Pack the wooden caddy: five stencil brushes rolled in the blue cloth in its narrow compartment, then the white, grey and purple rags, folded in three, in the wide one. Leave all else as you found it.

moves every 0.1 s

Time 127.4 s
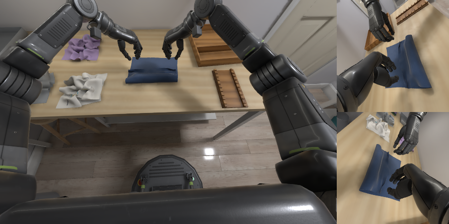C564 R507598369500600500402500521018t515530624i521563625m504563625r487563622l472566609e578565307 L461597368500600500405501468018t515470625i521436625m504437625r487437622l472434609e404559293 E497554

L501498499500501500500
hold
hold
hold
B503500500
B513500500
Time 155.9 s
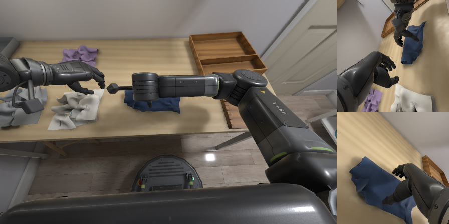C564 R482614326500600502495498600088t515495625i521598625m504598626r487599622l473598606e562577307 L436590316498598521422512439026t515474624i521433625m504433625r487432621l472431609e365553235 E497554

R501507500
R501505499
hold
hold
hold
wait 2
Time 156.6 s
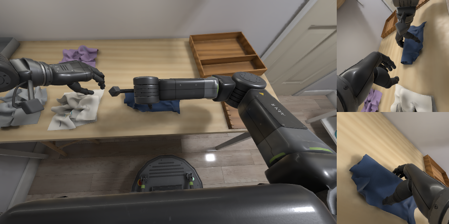C564 R482617325500600502495498600088t515495625i521598625m504598626r487599622l473598606e562579307 L436590316498598521422512439026t515474624i521433625m504433625r487432621l472431609e365553235 E497554

R501499500t500504500i500494501m500496500r500496500l500495502
R501499500500501500500
Ri500495500m500496500r500496500l499495502
R500498500t500503500i500497500m500495500r500496500l499494501
Rt500503500i500498500m500495500r500496500l499496500
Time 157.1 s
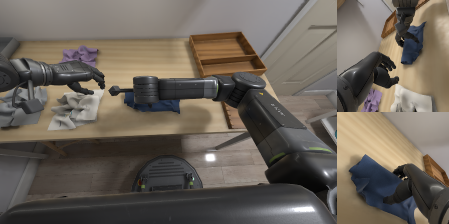C564 R482617326500600502496498600076t515500625i521591626m504592626r488593622l473586610e562579307 L436590316498598521422512439026t515474624i521433625m504433625r487432621l472431609e365553235 E497554

Rt500503500i500496500m500495500r500496500l500498500
Rt500503500m500495500r500496500l499502499
Rt500503500m500495500r500496500l499503498
Ri500496500m500495500r500495500l499503498
R501499500t500503500m500495500r500495500l499507498
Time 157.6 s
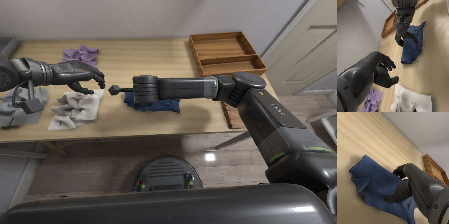C564 R482616326500600502496498600065t515505625i521586626m504584626r488586622l473582611e562579307 L436590316498598521422512439026t515474624i521433625m504433625r487432621l472431609e365553235 E497554

Ri500496500m500495500r500495500l499508498
Rt500503500i500496500m500495500r500495500
R501499499500500501500t500503500i500496500m500494500r500495500
Rt500503500i500496500m500494500r500495500
R501499499t500503500i500495500m500494500r500495500
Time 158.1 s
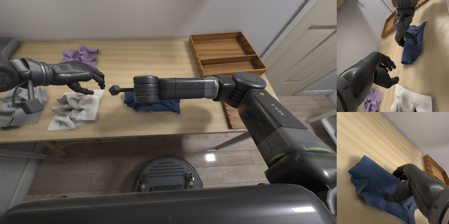C564 R482617326500600502496498600055t515509625i521580626m504576626r488579622l472590609e562579307 L436590316498598521422512439026t515474624i521433625m504433625r487432621l472431609e365553235 E497554

Rt500503500i500495500m500494500r500495500
Rt500504500i500495500m500494500r500495500
Ri500494500m500494500r500495500
Rt500504499i500494499m500493499r500495500
Rt500505500i500494500m500493499r500494500
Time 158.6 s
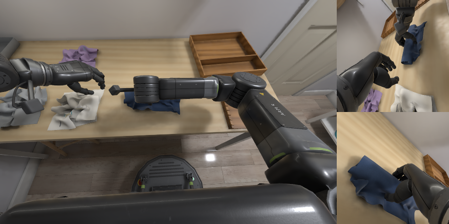C564 R482617326500600502496498600046t516510624i521571625m504571626r488571622l472590609e562579307 L436590316498598521422512439026t515474624i521433625m504433625r487432621l472431609e365553235 E497554

Ri500494500m500492499r500495500
Rt499501500m500497499r500494500
Ri500493500r500494500
Rt499501500i500493500r500494499
Ri500492499r500493499
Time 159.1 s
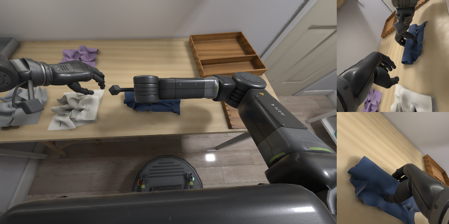C564 R482616326500600502496498600047t515506625i521567627m504568626r487565622l472590609e562579307 L436590316498598521422512439026t515474624i521433625m504433625r487432621l472431609e365553235 E497554

Rt500502500i500490499r500493499
Rt500502500i500490499
Rt500506500i500495498m500499499r500498499
Rt500512500i500493497m500497499r500498499
hold
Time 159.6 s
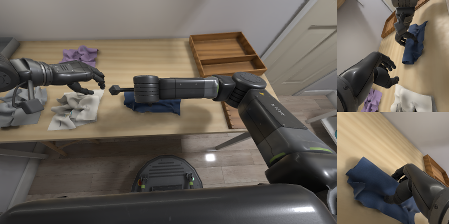C564 R482616326500600502496498600046t515503624i521563626m504566625r487561622l472590609e562579307 L436590316498598521422512439026t515474624i521433625m504433625r487432621l472431609e365553235 E497554

Rr500499500
Rt500512500
Rt500514500i500492498m500499500
Rt500515500r500497499
Rt501516500i499490498m500498500
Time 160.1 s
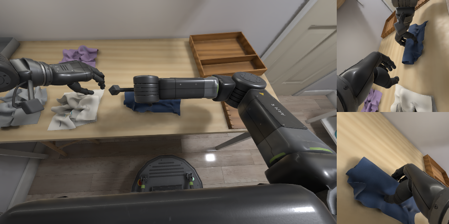C564 R482616326500600502496498600045t515505624i521564626m504565625r487562622l472590609e562579307 L436590316498598521422512439026t515474624i521433625m504433625r487432621l472431609e365553235 E497554

Ri499490497
hold
Rt500515499i500489497m500498499
hold
R501499500t500515499i500489497m500498499
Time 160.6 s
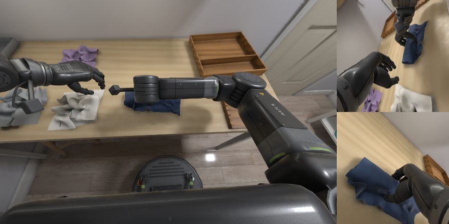C564 R482616326500600502496498600041t515507624i521563626m504563624r487561622l472590609e562579307 L436590316498598521422512439026t515474624i521433625m504433625r487432621l472431609e365553235 E497554

Rm500497500
hold
Rt501516499
Ri499489497
hold
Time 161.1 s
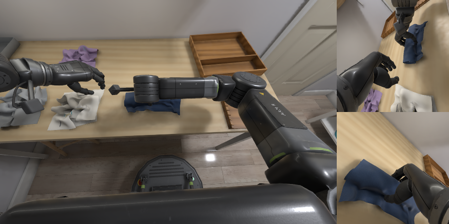C564 R482616326500600502496498600042t515506624i522563626m504563625r487561622l472590609e562579307 L436590316498598521422512439026t515474624i521433625m504433625r487432621l472431609e365553235 E497554

hold
Rt501517499i499488497
Rm500497499
hold
hold
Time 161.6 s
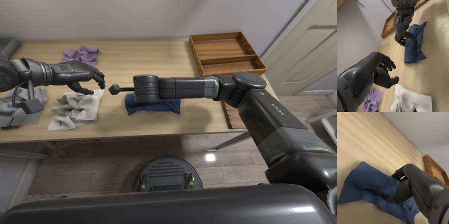C564 R482616326500600502496498600041t515506624i522562627m504563625r487560622l472590609e562579307 L435590316498598521422512439026t515474624i521433625m504433625r487432621l472431609e365553235 E497554

Rm500496499
Rt500518499i499488496
hold
hold
hold
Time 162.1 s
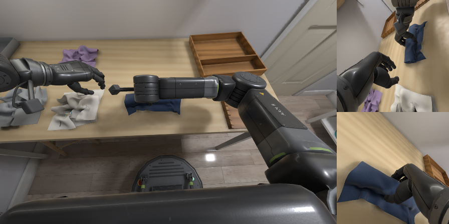C564 R482616326500600502496498600041t515506624i521562627m504562625r487560621l472590609e562579307 L436590316498598521422512439026t515474624i521433625m504433625r487432621l472431609e365553235 E497554

hold
hold
hold
hold
hold
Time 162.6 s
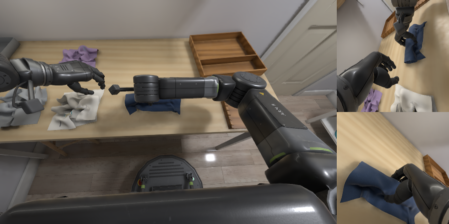C564 R482616326500600502496498600041t515506624i521562627m504563625r487560621l472590609e562579307 L436590316498598521422512439026t515474624i521433625m504433625r487432621l472431609e365553235 E497554

hold
hold
hold
hold
hold
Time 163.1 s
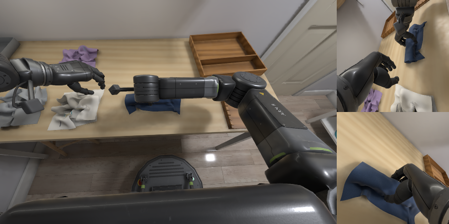C564 R482616326500600502496498600041t515506624i521562627m504563625r487560621l472590609e562579307 L436590316498598521422512439026t515474624i521433625m504433625r487432621l472431609e365553235 E497554

hold
hold
hold
hold
hold
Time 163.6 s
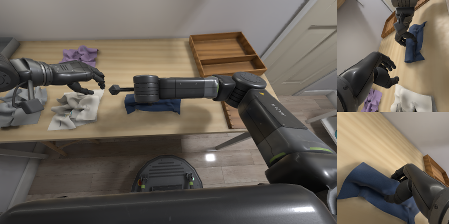C564 R482616326500600502496498600041t515506624i521562627m504562625r487560622l472590609e562579307 L435590316498598521422512439026t515474624i521433625m504433625r487432621l472431609e365553235 E497554

hold
hold
hold
hold
hold
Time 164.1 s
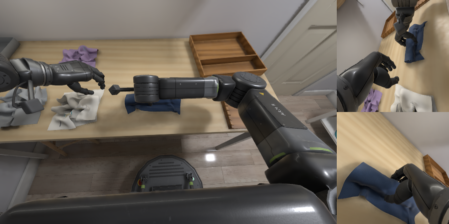C564 R482616326500600502496498600041t515506624i521562627m504562625r487560622l472590609e562579307 L436590316498598521422512439026t515474624i521433625m504433625r487432621l472431609e365553235 E497554

hold
hold
hold
hold
hold
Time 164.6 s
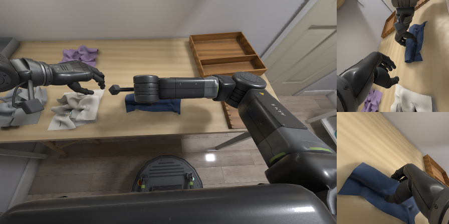C564 R482616326500600502496498600041t515506624i521562627m504562625r487560622l472590609e562579307 L436590316498598521422512439026t515474624i521433625m504433625r487432621l472431609e365553235 E497554

hold
hold
hold
hold
hold
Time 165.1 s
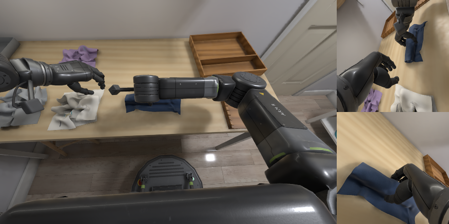C564 R482616326500600502496498600041t515506624i521562627m504562625r487560622l472590609e562579307 L436590316498598521422512439026t515474624i521433625m504433625r487432621l472431609e365553235 E497554

hold
hold
hold
hold
hold
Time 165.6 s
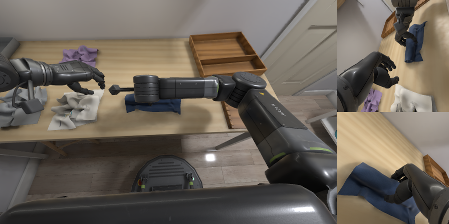C564 R482616326500600502496498600041t515506624i521562627m504562625r487560622l472590609e562579307 L436590316498598521422512439026t515474624i521433625m504433625r487432621l472431609e365553235 E497554

hold
hold
hold
hold
hold
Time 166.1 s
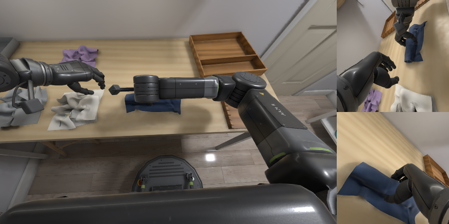C564 R482616326500600502496498600041t515506624i521562627m504562625r487560622l472590609e562579307 L436590316498598521422512439026t515474624i521433625m504433625r487432621l472431609e365553235 E497554

hold
hold
hold
hold
hold
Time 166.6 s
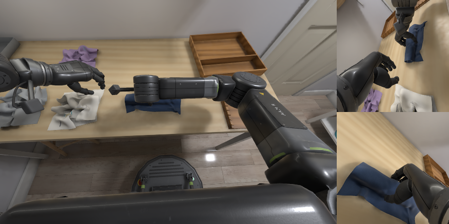C564 R482616326500600502496498600041t515506624i521562627m504562625r487560622l472590609e562579307 L436590316498598521422512439026t515474624i521433625m504433625r487432621l472431609e365553235 E497554

hold
hold
hold
hold
hold
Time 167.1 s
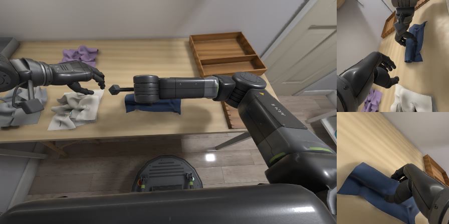C564 R482616326500600502496498600041t515506624i521562627m504562625r487560622l472590609e562579307 L436590316498598521422512439026t515474624i521433625m504433625r487432621l472431609e365553235 E497554

hold
hold
hold
hold
hold
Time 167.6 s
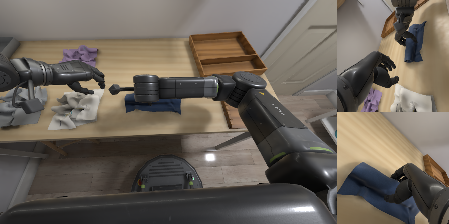C564 R482616326500600502496498600041t515506624i521562627m504562625r487560622l472590609e562579307 L436590316498598521422512439026t515474624i521433625m504433625r487432621l472431609e365553235 E497554

hold
hold
hold
hold
hold
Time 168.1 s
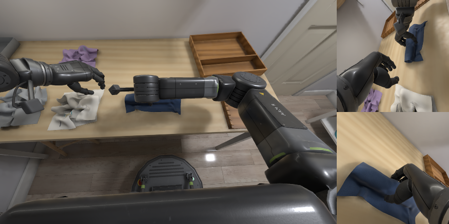C564 R482616326500600502496498600041t515506624i521562627m504562625r487560622l472590609e562579307 L436590316498598521422512439026t515474624i521433625m504433625r487432621l472431609e365553235 E497554

hold
hold
hold
hold
hold
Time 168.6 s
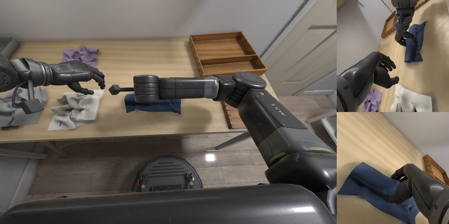C564 R482616326500600502496498600041t515506624i521562627m504562625r487560622l472590609e562579307 L436590316498598521422512439026t515474624i521433625m504433625r487432621l472431609e365553235 E497554

hold
hold
hold
hold
hold
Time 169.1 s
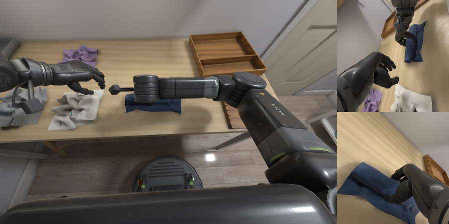C564 R482616326500600502496498600041t515506624i521562627m504562625r487560622l472590609e562579307 L436590316498598521422512439026t515474624i521433625m504433625r487432621l472431609e365553235 E497554

hold
hold
hold
hold
hold
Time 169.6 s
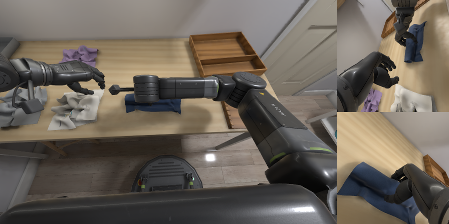C564 R482616326500600502496498600041t515506624i521562627m504562625r487560622l472590609e562579307 L436590316498598521422512439026t515474624i521433625m504433625r487432621l472431609e365553235 E497554

hold
hold
hold
hold
hold
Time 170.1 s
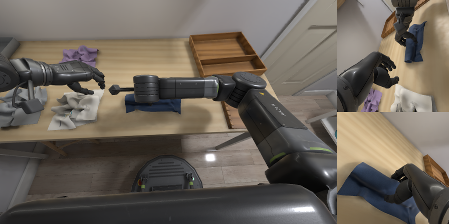C564 R482616326500600502496498600041t515506624i521562627m504562625r487560622l472590609e562579307 L436590316498598521422512439026t515474624i521433625m504433625r487432621l472431609e365553235 E497554

hold
hold
hold
hold
hold
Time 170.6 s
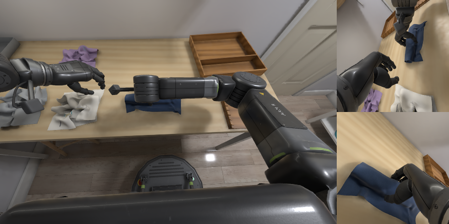C564 R482616326500600502496498600041t515506624i521562627m504562625r487560622l472590609e562579307 L436590316498598521422512439026t515474624i521433625m504433625r487432621l472431609e365553235 E497554

hold
hold
hold
hold
hold
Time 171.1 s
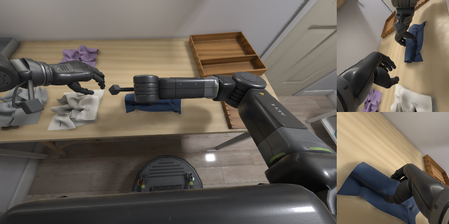C564 R482616326500600502496498600041t515506624i521562627m504562625r487560622l472590609e562579307 L436590316498598521422512439026t515474624i521433625m504433625r487432621l472431609e365553235 E497554

hold
hold
hold
hold
hold
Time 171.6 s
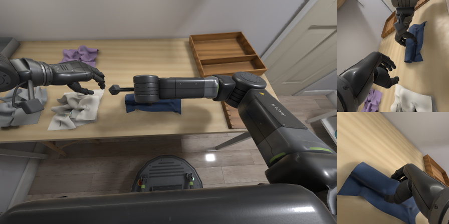C564 R482616326500600502496498600041t515506624i521562627m504562625r487560622l472590609e562579307 L436590316498598521422512439026t515474624i521433625m504433625r487432621l472431609e365553235 E497554

hold
hold
hold
hold
hold
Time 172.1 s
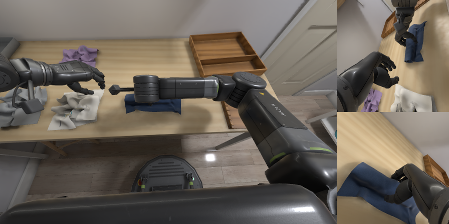C564 R482616326500600502496498600041t515506624i521562627m504562625r487560622l472590609e562579307 L436590316498598521422512439026t515474624i521433625m504433625r487432621l472431609e365553235 E497554

hold
hold
hold
hold
hold
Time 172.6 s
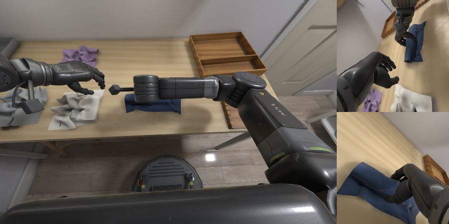C564 R482616326500600502496498600041t515506624i521562627m504562625r487560622l472590609e562579307 L436590316498598521422512439026t515474624i521433625m504433625r487432621l472431609e365553235 E497554

hold
hold
hold
hold
hold
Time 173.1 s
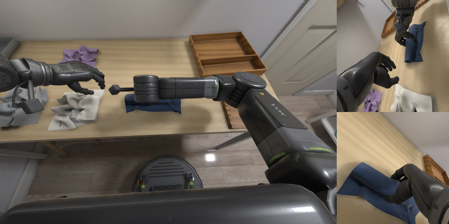C564 R482616326500600502496498600041t515506624i521562627m504562625r487560622l472590609e562579307 L436590316498598521422512439026t515474624i521433625m504433625r487432621l472431609e365553235 E497554

hold
hold
hold
hold
hold
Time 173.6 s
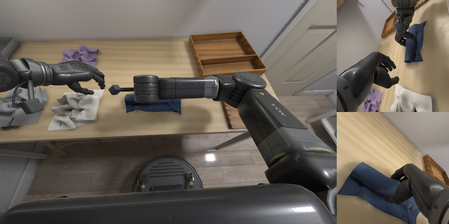C564 R482616326500600502496498600041t515506624i521562627m504562625r487560622l472590609e562579307 L436590316498598521422512439026t515474624i521433625m504433625r487432621l472431609e365553235 E497554

hold
hold
hold
R501499499t501518499
R501499498t501516499i500493498m500500499r500502500l501499500
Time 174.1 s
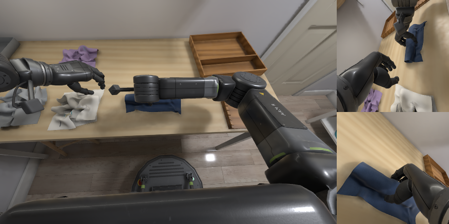C564 R482616326500600502496498600041t515506624i521562627m504562625r487560622l472590609e562579307 L436590316498598521422512439026t515474624i521433625m504433625r487432621l472431609e365553235 E497554

Rt501511500i500506500m500510500r500510501l500500499
Rt500506500i500516499m500514500r500515501l501496500
R501499499t500503500i500516499m500518500r500519500l500499500
R501498499i499517498r500515499l500497501
Ri500509499
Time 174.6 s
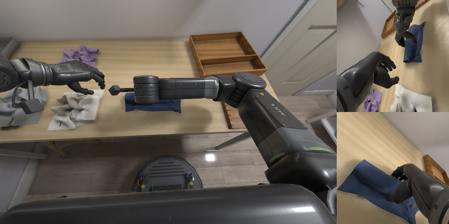C564 R482616326500600502496498600057t515511624i521583625m504582625r487583622l472587609e562579307 L436590316498598521422512439026t515474624i521433625m504433625r487432621l472431609e365553235 E497554

Ri500503500
hold
hold
hold
R500492498501500500500r500499500
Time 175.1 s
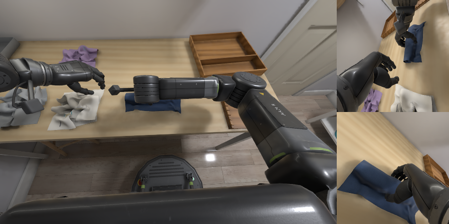C564 R482616326500600502496498600059t515510624i521584626m504583625r487584622l472586610e562579307 L436590316498598521422512439026t515474624i521433625m504433625r487432621l472431609e365553235 E497554

R500485497502500500500
R501477494503500500500e497482506
R501475490504499500500e498474509
R502479484508498500500e498471509
R503487477512498501500e496477506
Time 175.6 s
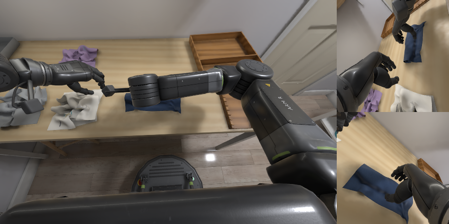C564 R483606321500599510495490599058t515510624i521584626m504583625r487584622l472586610e561570310 L436590316498598521422512439026t515474624i521433625m504433625r487432621l472431609e365553235 E497554

R504492473514498501500e493486503
R504495471514497501500e490495501
R504497472513497501500e487498501
R503498475512498501500e483488503
R502497477510498501500e477471504
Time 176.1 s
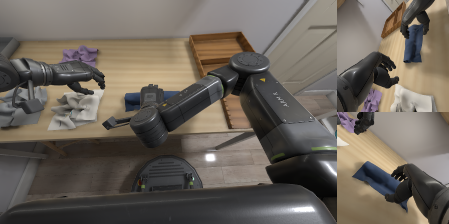C564 R484605310496594533491467594058t515510624i521584626m504583625r487584622l472586610e556565311 L435590316498598521422512439026t515474624i521433625m504433625r487432621l472431609e365553235 E497554

R502497482509498500500e475458504
R503498486507499500500e477460502
R503499490504499500500e481470499
R503499494502500500500e489484499
hold
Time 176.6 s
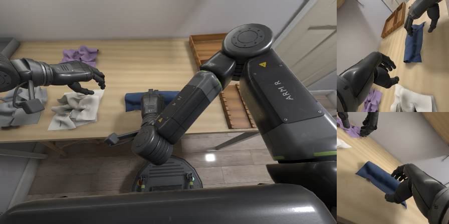C564 R485604305495591541490459590058t515510624i521584626m504583625r487584622l472586610e547550312 L436590316498598521422512439026t515474624i521433625m504433625r487432621l472431609e365553236 E497554

hold
hold
Rt501500500
Rt516509501i500510499m500504501r500501500
Rt542529495i502530493m500517502r500511500l499503499
Rt553552479i504547481m500544495r498532496l496512496
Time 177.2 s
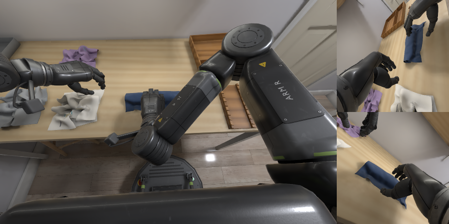C564 R485604305496591541490459591058t545526624i522604622m504595627r487591622l472587609e547550312 L436590316498598521422512439026t515474624i521433625m504433625r487432621l472431609e365553236 E497554

Rt537567461i504540480m500558481r496550484l491527486
Rt500568455i503528480r496543481l490529482
Rt485545468m501521486r498522486l492523481
Rt485520486i501508492m501510491r499510491
Rt491505498m500507493r499507493l499505494
